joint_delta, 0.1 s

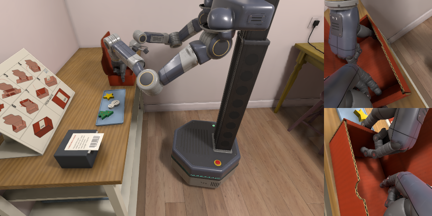R joints 29 56 -69 85 47 -66 -8, 570 -58 773, 14 -11 -98, 65 76 1, 72, tips 15 -13 122, 16 104 124, 6 44 75, -10 40 66, -21 39 60. L joints 19 65 -59 70 66 -89 -35, 543 71 800, -6 26 -96, -26 93 27, 10, tips 15 -28 124, 16 -63 124, 6 -44 70, -10 -41 62, -22 -40 57. Torso joints 450. Base. Camera 177 931 1310, 13 -77 -63, -99 -15 -2

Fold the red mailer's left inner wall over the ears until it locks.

R501492494492496505497486t504505501i501488503m500500500r500500500l500500500 L505498500497500496495490t500498499i501504499m500500501r500500501l500500500 T499 B500500500
